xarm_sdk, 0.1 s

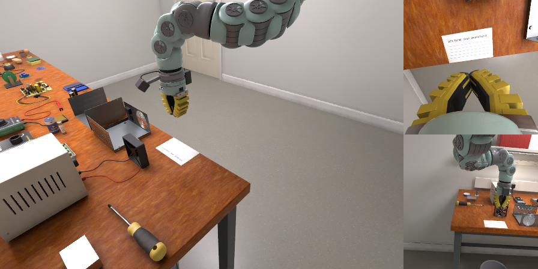R 301 -307 933, 1 1 -100, -71 -71 -1, 0. Camera 891 -213 1252, -82 -4 -57, 0 100 -6
arm.set_servo_cartesian([301.2, -306.6, 933.3, -179.4, -0.2, -44.9])
arm.set_gripper_position(0)

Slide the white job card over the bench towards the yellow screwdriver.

arm.set_servo_cartesian([301.2, -306.6, 911.3, -179.4, -0.2, -44.9])
arm.set_gripper_position(3)
